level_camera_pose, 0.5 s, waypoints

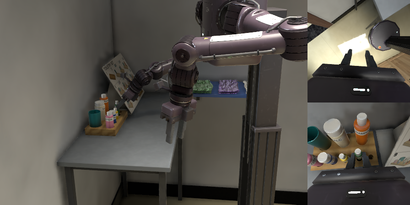R -197 604 1735, -65 75 11, 16 0 99, 21. L 56 455 1005, -12 98 12, 71 0 70, 41. Base. Camera 688, -1 32 95, 100 2 0
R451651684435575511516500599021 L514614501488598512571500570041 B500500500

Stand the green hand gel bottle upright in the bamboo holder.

R451653684435576511516499599014
